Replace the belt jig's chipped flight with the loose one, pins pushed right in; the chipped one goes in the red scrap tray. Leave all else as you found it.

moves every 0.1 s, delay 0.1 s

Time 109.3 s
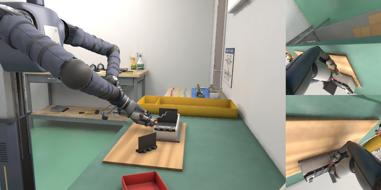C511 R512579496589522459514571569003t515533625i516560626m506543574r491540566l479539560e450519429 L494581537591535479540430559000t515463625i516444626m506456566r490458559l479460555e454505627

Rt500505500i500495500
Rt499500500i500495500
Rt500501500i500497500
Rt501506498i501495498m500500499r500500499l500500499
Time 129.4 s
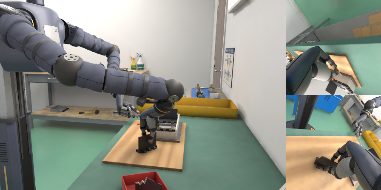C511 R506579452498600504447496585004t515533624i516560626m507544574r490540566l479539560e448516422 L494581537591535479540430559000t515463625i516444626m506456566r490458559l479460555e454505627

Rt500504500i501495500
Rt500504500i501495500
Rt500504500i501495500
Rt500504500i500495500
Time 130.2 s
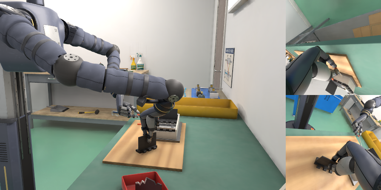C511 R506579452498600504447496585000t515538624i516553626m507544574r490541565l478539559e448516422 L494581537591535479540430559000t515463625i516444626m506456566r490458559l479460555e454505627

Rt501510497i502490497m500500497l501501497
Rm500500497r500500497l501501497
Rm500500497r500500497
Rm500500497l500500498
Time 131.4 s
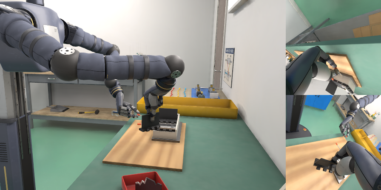C511 R510561459498600504460496592000t515538625i518550625m507544563r490542557l478541551e448511418 L494581537591535479540430559000t515463625i516444626m506456566r490458559l479460555e454505627

R516499533501520500500
R515499533501520500500
R515500532501520500500
R516500533501519499500t503511497i500494498r500501499
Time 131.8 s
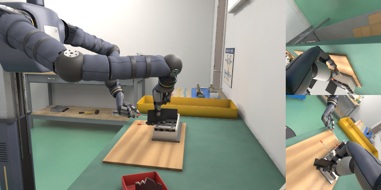C511 R518560475499600505492495600000t515538625i518550625m507545563r490542556l478541551e450513423 L494581537591535479540430559000t515463625i516444626m506456566r490458559l479460555e454505627

R517501532500519499500
R516500533500520499500
R515500531501519500500
R514500529501517500500
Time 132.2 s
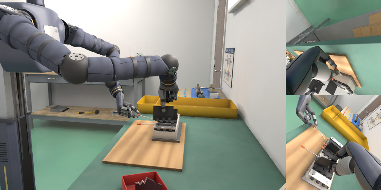C511 R524560487500600506517494598000t515538625i517551626m507545563r490543556l478541551e451515426 L494581537591535479540430559000t515463625i516444626m506456566r490458559l479460555e454505627

R511505522500514499500
R507511514500509499500
R503512507
hold
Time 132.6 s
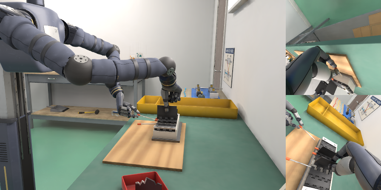C511 R528564496501600506534494594000t515538625i517551626m507545563r490543556l478541551e453517431 L494581537591535479540430559000t515463625i516444626m506456566r490458559l479460555e454505627

hold
R499500499
R499500500500501500500
hold
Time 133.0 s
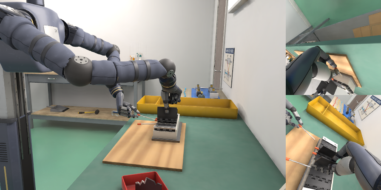C511 R528564496502600506534494594000t515538625i517551626m507545563r490543556l478541551e453517432 L494581537591535479540430559000t515463625i516444626m506456566r490458559l479460555e454505627

hold
R500500499
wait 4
R501504500499499500500
R501508500498499500500
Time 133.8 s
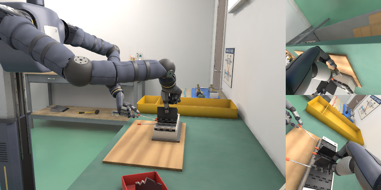C511 R528565496502600506535494594000t515538625i517551626m507545563r490543556l478541551e453517432 L494581537591535479540430559000t515463625i516444626m506456566r490458559l479460555e454505627

R500508500e502498502
R500507500
R500505500500500500500
R500507500t501511496i501494498
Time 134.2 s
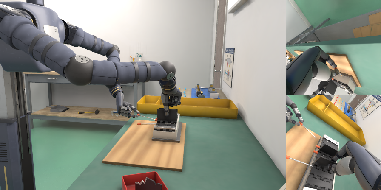C511 R528567496501600504534495594000t516538625i517551626m507545563r490543556l478541551e453517433 L494581537591535479540430559000t515463625i516444626m506456566r490458559l479460555e454505627

hold
hold
hold
hold
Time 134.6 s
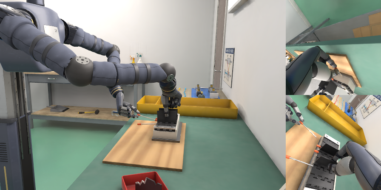C511 R529569496501600504534495594000t516539625i517552626m507545563r490543556l478541551e453518433 L494581537591535479540430559000t515463625i516444626m506456566r490458559l479460555e454505627

R500495499
R501491499
R501492500
hold
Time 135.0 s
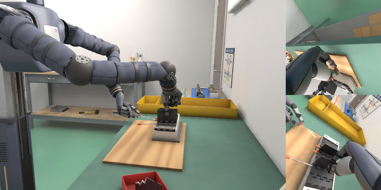C511 R529567495501600504534496594000t516539625i517552626m507545563r490543556l478541551e453517433 L494581537591535479540430559000t515463625i516444626m506456566r490458559l479460555e454505627

hold
hold
hold
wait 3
R501500501500499503500
